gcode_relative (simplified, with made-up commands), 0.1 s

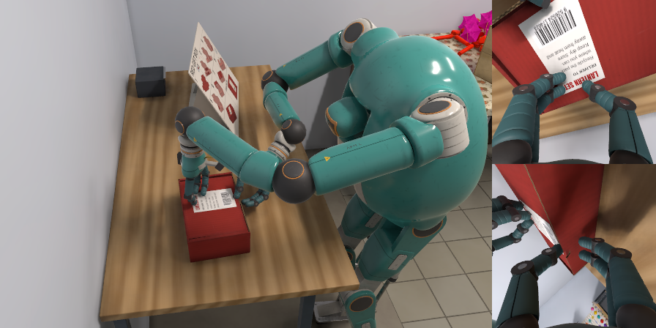R 428 53 66, 68 51 -53, -63 3 -78, 22, tips 0 -24 147, 12 15 147, -12 15 146. L 556 52 94, 1 0 -100, 41 91 0, 24, tips 0 21 145, 12 -20 147, -12 -21 147. Base. Camera 551 963 915, -11 -78 -62, -99 14 0

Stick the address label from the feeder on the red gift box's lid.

T1 G91 G1 X0.0 Y0.0 Z0.0 A0.0 B0.0 C0.0 S7.7
T1 M100 (thumb) 0.0 1.1 -0.2
T2 G91 G1 X-8.9 Y-0.2 Z-0.4 A-0.1 B0.0 C1.1 S26.0
